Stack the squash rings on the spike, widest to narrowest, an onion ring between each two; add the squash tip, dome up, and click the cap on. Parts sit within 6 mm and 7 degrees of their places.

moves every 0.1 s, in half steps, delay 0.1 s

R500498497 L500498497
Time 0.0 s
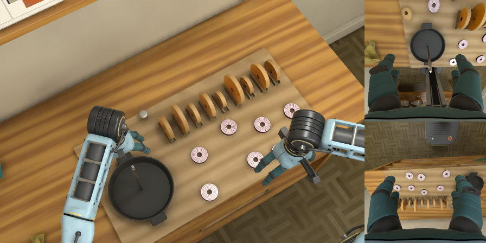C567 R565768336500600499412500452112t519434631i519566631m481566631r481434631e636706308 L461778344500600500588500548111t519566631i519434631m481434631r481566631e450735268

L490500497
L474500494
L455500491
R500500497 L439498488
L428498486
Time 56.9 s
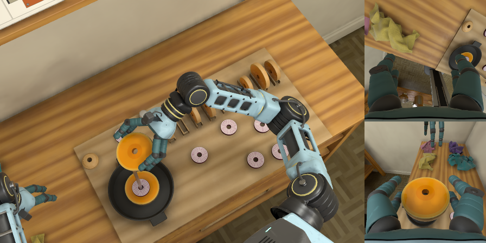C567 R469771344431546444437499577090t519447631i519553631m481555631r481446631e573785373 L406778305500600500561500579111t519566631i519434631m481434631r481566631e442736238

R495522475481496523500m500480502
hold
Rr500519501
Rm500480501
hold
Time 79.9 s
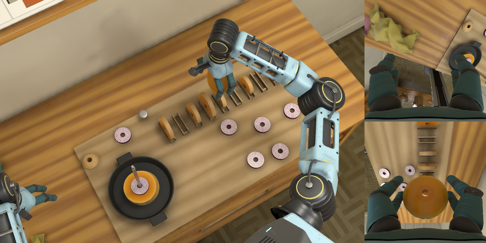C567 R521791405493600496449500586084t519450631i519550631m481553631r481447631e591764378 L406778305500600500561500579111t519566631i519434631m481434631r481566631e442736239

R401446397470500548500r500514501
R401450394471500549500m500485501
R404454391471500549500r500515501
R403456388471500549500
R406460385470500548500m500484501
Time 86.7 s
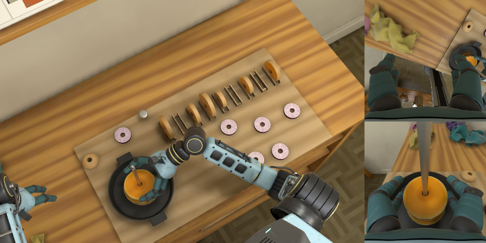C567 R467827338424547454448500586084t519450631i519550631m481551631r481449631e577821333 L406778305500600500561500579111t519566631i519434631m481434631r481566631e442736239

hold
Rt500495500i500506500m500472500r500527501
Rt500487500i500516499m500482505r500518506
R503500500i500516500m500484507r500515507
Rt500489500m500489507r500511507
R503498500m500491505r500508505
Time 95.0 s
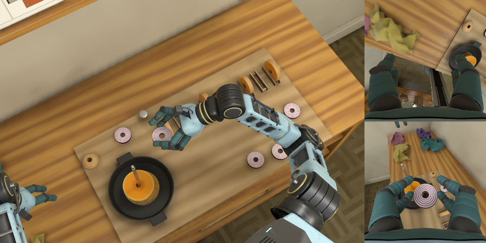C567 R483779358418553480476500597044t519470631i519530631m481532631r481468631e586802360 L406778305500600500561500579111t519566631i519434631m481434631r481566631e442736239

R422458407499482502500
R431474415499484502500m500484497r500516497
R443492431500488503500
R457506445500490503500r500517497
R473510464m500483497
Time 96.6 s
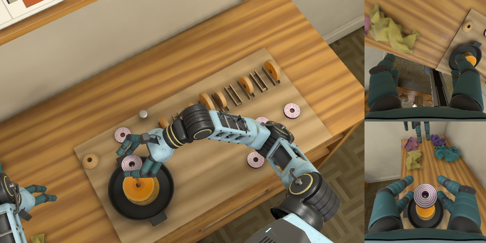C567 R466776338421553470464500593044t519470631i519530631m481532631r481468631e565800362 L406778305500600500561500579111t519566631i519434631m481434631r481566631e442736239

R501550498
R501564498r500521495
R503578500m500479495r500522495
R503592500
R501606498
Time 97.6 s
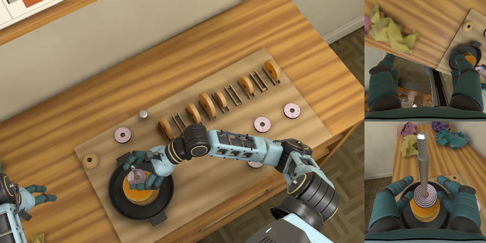C567 R466810338421553470464500593044t519470631i519530631m481531631r481468631e580810353 L406778305500600500561500579111t519566631i519434631m481434631r481566631e442736239

R503572497m500477494r500524494
R503552500
R501534498r500524493
hold
Rr500525493
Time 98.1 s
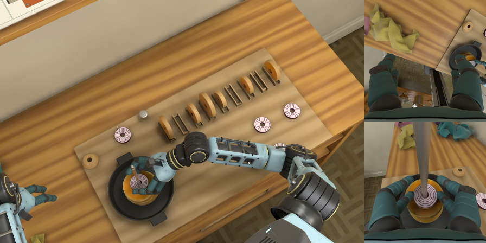C567 R466822338421553470464500593044t519470631i519530631m481531631r481468631e584812349 L406778305500600500561500579111t519566631i519434631m481434631r481566631e442736239

Rm500476493
hold
Rr500525493
hold
Rt500494500i500506500m500481495r500520495
Rt500482500i500518500m500494499r500507499
R501500498t500474500i500529500m500510503r500491503
Rt500476500i500526500m500515503r500486503
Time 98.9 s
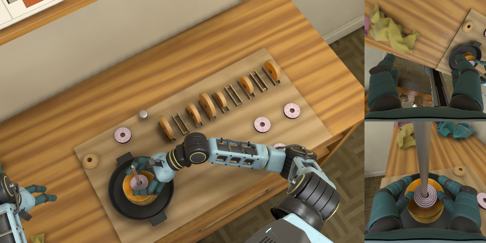C567 R466823338421553470464500593056t519464631i519535631m481532631r481468631e584812349 L406778305500600500561500579111t519566631i519434631m481434631r481566631e442736239

Rt500485499m500520502r500480502
R504498498m500520498r500479498
R506498500m500516497r500483497
R512496502t500499500r500489497
R519494506
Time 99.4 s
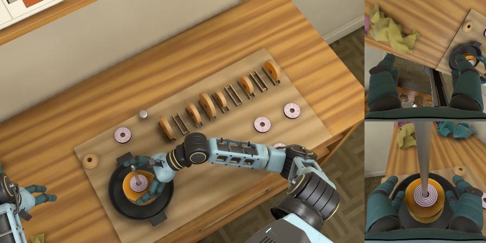C567 R467823338421553470464500593105t519440631i519561631m481555633r481445633e585812349 L406778305500600500561500579111t519566631i519434631m481434631r481566631e442736239

R533490510m500503499
R549486516
R567480523e562480508
R582474530
R585472539504498493500
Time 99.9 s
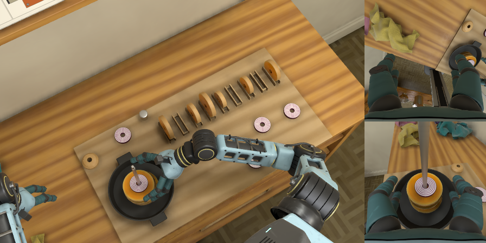C567 R473821341421553470465500594106t519439631i519561631m481561631r481440631e591810350 L406778305500600500561500579111t519566631i519434631m481434631r481566631e442736239

R585474549509498487500
R580478558512496476500
R575482566516496469500
R568484574520496464500
R565488581522496459500
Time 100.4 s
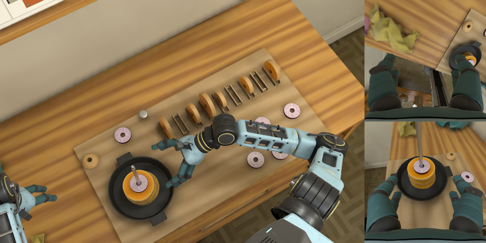C567 R489817351427562472463498593106t519439631i519561631m481561631r481439631e604800356 L406778305500600500561500579111t519566631i519434631m481434631r481566631e442736239

R561492586525496455500
R557494591526496454500
R554494594527496452500
R550496595526496451500
R547498596526498451500
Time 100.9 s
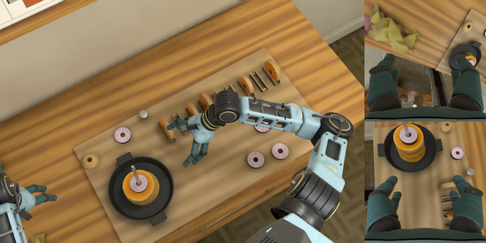C567 R501816368448584482459494591106t519439631i519561631m481561631r481439631e603789365 L406778305500600500561500579111t519566631i519434631m481434631r481566631e442736239

R543500595526498451500
R540502592527496452500
R537502589527496452500
R532502583527496452500
R529504577527496452500
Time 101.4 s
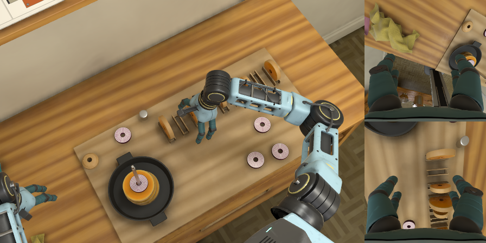C567 R510817387477597497454492589106t519439631i519561631m481561631r481439631e595784371 L406778305500600500561500579111t519566631i519434631m481434631r481566631e442736239

R524504568526496454500
R520504559525498458500
R517502548521498466500e454484514
R512502539518498473500e466480513
R508500525513498482500
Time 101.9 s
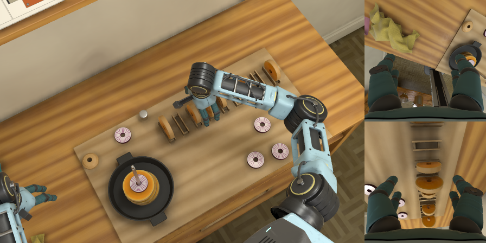C567 R515819401505599513450492586106t519439631i519561631m481561631r481439631e584782374 L406778305500600500561500579111t519566631i519434631m481434631r481566631e442736239

R505498512
hold
hold
hold
hold
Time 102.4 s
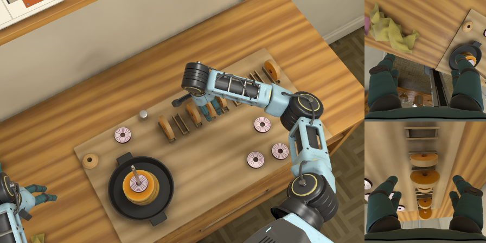C567 R516819404513598518448491585106t519439631i519561631m481561631r481439631e582780375 L406778305500600500561500579111t519566631i519434631m481434631r481566631e442736239

R501514498t500501500i500499500m500499500
R500530500
R500552503
R499566504
R500570503
R500566503
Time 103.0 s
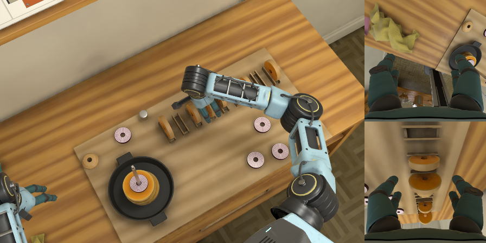C567 R516826405513598518448491585104t519440631i519560631m481560631r481439631e582782374 L406778305500600500561500579111t519566631i519434631m481434631r481566631e442736239

R500552500500500500500
R500536500
R498520499
hold
hold
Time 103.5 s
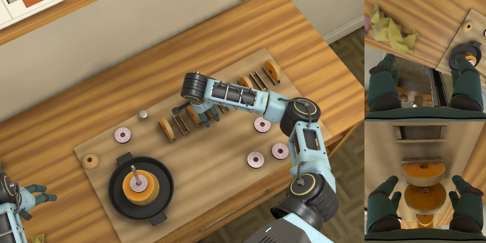C567 R515836406513598518449492585104t519440631i519560631m481560631r481439631e582785373 L406778305500600500561500579111t519566631i519434631m481434631r481566631e442736239

hold
hold
Rt500506500i500495500m500494500r500506500
Rt500512500i500489500m500488500r500512500
Rt500512500i500489500m500488500r500512500
Rt500505500i500491500m500495500r500505500
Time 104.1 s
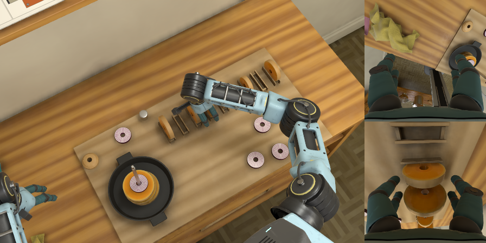C567 R515836406513598518449491585094t519446631i519556632m481555631r481444631e581785373 L406778305500600500561500579111t519566631i519434631m481434631r481566631e442736239

Rt500503500i500497500m500500499r500499500
Rm500497500r500503500
Rt500507500i500492500m500488501r500512501
Rt500513500i500483500m500479500r500522500
R503496497t500514500i500480500m500476500r500525500
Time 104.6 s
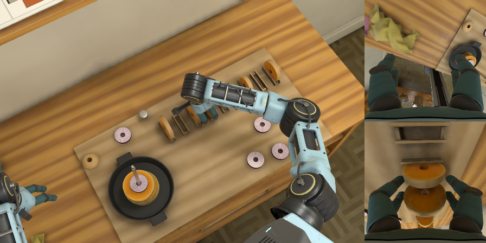C567 R515836406513598518449491585078t519454631i519547632m481550631r481449631e581785373 L406778305500600500561500579111t519566631i519434631m481434631r481566631e442736239

R503494497t500495500i500505499m500498500r500504500
R503484497m500498500
R501472498m500497500r500504500
R500456497
R500440494m500495501r500506500
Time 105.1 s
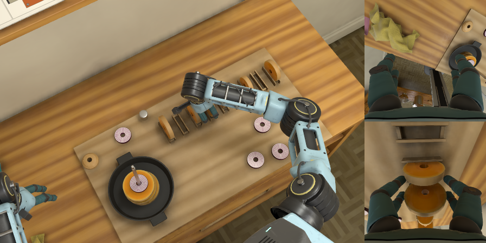C567 R516834406513598518449491585074t519454631i519545631m481550631r481450631e582785373 L406778305500600500561500579111t519566631i519434631m481434631r481566631e442736239

R497424485495500506500i500501500m500494501
R492410472488498514500m500493501r500507500
R488400456482496524500m500492500e517466511
R484392442477494530500m500492500r500507500e524460512
R477388428472494536500m500491500r500508501e525460511
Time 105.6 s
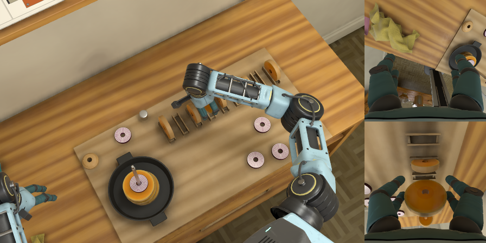C567 R514820402507599513448492585078t519453631i519547631m481550631r481451630e583781375 L406778305500600500561500579111t519566631i519434631m481434631r481566631e442736239

R472386418468494538500r500509501e523460510
R466386410466492540500m500490501e515466507
R460388405465492541500r500510501e509478505
R455394401465492541500m500489501e497490503
R451400400464492543500r500511501
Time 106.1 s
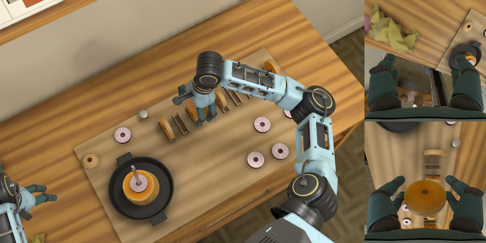C567 R508799387482598494446495584078t519453631i519547631m481550631r481450631e588773377 L406778305500600500561500579111t519566631i519434631m481434631r481566631e442736239

R447408402464492543500
R444414402465492544500m500488501r500512501
R440424404465492544500
R437434407465492544500r500513501
R433444412465492544500m500487500e467542490
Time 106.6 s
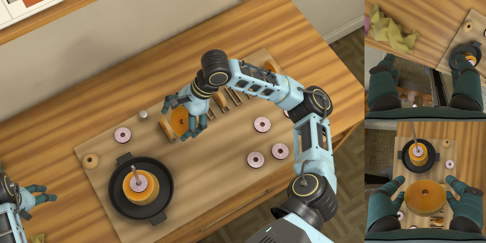C567 R497781368457585471443498582078t519453631i519547631m481549631r481451631e585774377 L406778305500600500561500579111t519566631i519434631m481434631r481566631e442736239

R432452416465494544500m500486500e463552484
R432464423465494544500r500514500e464556480
R433474427465494544500m500486500
R434486433465492544500m500485500
R434496438465492544500r500515500
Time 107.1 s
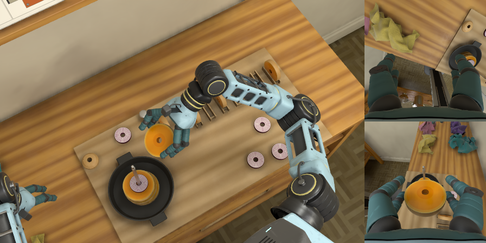C567 R483772352438562452439500579078t519453631i519547631m481549631r481451631e579783374 L406778305500600500561500579111t519566631i519434631m481434631r481566631e442736239

R438508447466492542500
R444518455469494539500m500484500
R455524464473496535500r500516500
R464526472477498530500m500483500
R479520482
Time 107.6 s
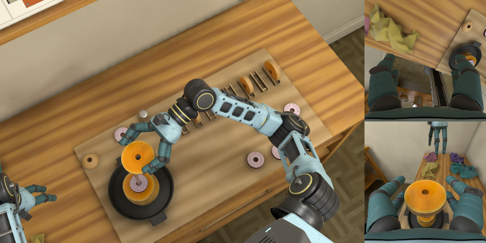C567 R471773341428532438435500576078t519453631i519547631m481549631r481451631e575796366 L406778305500600500561500579111t519566631i519434631m481434631r481566631e442736239

R488510490491500511500r500517500
Rm500482500
R500500497
R501500498
Rm500481500r500518500
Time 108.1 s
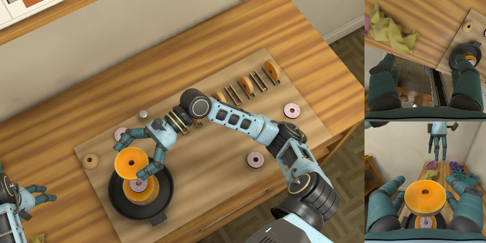C567 R468775339426521436434500576078t519453631i519547631m481549631r481451631e574801362 L406778305500600500561500579111t519566631i519434631m481434631r481566631e442736239

hold
R503504497m500480500
R503512497r500519500
R503520497
R503528497m500480499
R501538498m500479499r500520500
